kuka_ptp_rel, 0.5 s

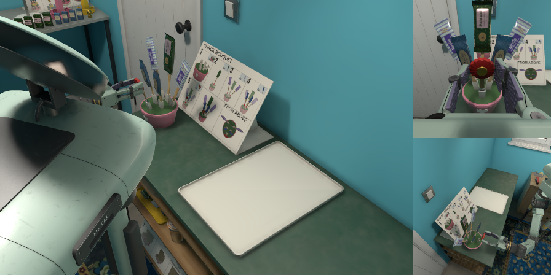R joints -74 42 40 103 84 61 41, 795 207 200, 83 -55 1, -55 -83 -1, 51. Torso joints 591. Base. Camera -305 -457 923, 75 26 -61, 33 -94 0

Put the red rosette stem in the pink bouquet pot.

PTP_REL {A1 0.31, A2 -2.25, A3 0.52, A4 -1.07, A5 -0.44, A6 -0.02, A7 3.04}
GRIP(42.3)
